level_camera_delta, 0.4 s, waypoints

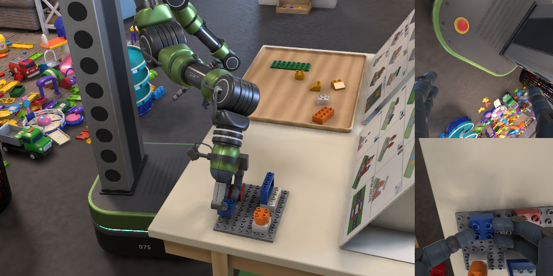R -2 693 778, -2 100 -3, 33 4 94, 21, tips 0 -19 129, 12 19 131, -12 19 131. L -130 990 1762, -50 86 -3, -80 -48 -37, 126, tips 0 75 145, 12 -74 147, -12 -74 147. Base. Camera 1478, -3 56 83, 100 6 0

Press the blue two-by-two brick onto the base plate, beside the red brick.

R501504501500500500485t500510495i500491496m500492497 L500501500500500500500 B500500500
